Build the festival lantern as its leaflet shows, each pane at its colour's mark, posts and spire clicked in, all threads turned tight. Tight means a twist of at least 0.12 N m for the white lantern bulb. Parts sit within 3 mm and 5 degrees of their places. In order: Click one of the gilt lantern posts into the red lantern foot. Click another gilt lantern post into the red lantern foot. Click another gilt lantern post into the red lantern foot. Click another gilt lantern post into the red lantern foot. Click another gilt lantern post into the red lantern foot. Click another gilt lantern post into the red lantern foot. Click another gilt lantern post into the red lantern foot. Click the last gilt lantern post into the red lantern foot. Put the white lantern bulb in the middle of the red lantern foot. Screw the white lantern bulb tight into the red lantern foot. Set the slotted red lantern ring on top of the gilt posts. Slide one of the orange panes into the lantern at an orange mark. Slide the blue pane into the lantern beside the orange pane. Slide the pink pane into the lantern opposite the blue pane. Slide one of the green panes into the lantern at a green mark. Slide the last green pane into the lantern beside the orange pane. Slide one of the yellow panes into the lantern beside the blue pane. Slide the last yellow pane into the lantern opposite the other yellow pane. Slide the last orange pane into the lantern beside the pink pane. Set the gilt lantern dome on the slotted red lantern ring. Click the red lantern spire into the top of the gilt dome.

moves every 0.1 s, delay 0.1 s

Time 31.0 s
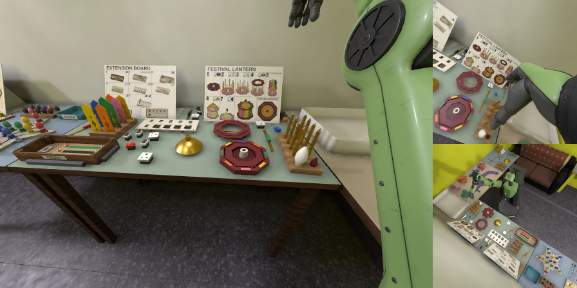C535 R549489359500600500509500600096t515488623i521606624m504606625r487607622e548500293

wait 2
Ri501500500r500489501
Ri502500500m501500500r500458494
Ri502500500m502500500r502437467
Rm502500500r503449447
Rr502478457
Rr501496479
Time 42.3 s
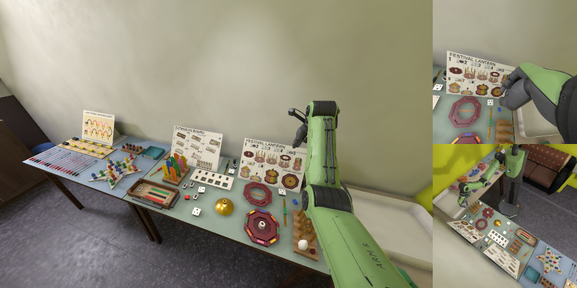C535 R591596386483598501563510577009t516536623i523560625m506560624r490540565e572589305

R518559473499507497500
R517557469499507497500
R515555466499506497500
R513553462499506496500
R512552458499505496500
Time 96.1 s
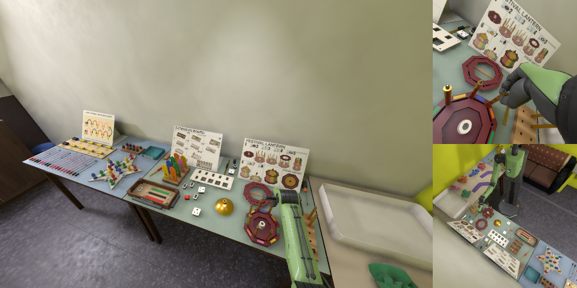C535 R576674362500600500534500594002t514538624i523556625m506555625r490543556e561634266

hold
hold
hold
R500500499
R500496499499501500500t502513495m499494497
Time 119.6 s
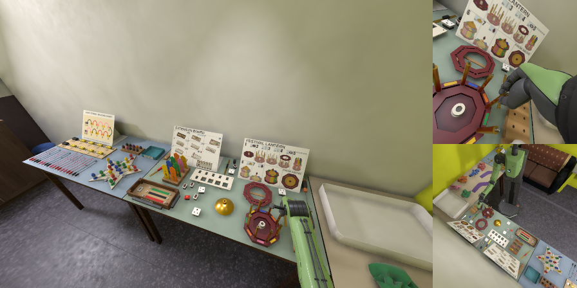C535 R583675351500600500545500589002t516537624i523555625m506553625r490543556e566636256

R494503495500498500500m500493496
R496505497i498488495
R498508498500499500500t501516494m500494497
R499509500
R500511499t501517493i497488495
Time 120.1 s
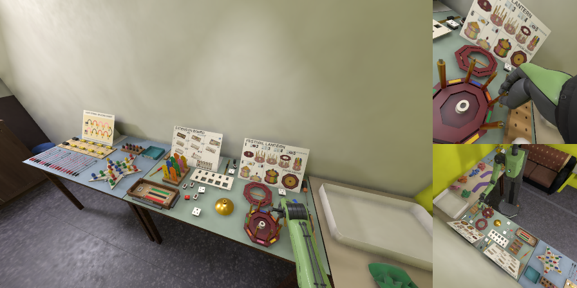C535 R581677349500600501543499591001t516537624i524554625m506552624r490543556e566637254

R500513499t501520492i496487494m500493497
Rt502522491i496486494m500492497
Rt502523491i495485494
Ri496488495m499490495
hold
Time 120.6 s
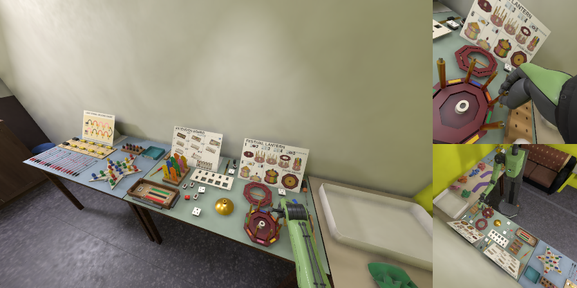C535 R581677350500600501542499591001t516537624i523555626m507551624r490543556e566637255

Rt501518493i499489496m499493496
R500506499t500506498i500496499m500498499
R501500499t500499500i500501500m500501500
R501499499t500497500i499502500m501502500
Rt500497500i500503500m500503500
Rt500496500i500504500m500504500
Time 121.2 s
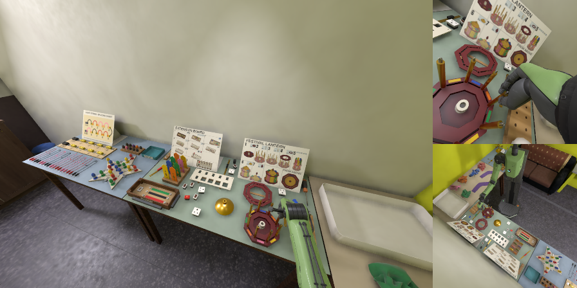C535 R581677349500600500543500590005t516535624i524557626m506552624r490543556e565637253

R500498500t499494500i500507499m500511501r500498504
R500492501500501500500t499497500i499506499m500512501r500497506
R500485502t499499501i499503500m500508501r500497507
R500477501500501500500m500501501r500499506
R500474500500502500500i500499500
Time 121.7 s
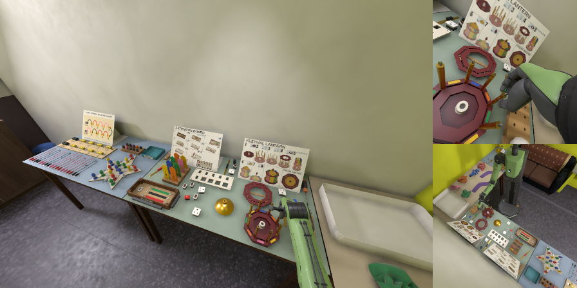C535 R581674349500600500544500590020t515530624i523564625m506565625r490540561e566637254

R500477499r500501503
R500484499
R500492500
R500497500500500500500
hold
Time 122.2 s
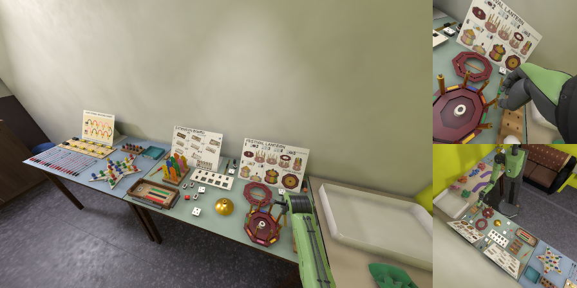C535 R581665349500600500545500589018t515530625i523563625m506563626r490540566e567636256

hold
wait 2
Rt500495501i500506502m499496497
Rt499483502i498520503m499485485
Rt500469501i496530501m499482468
Rt500467498i493533497m500486459
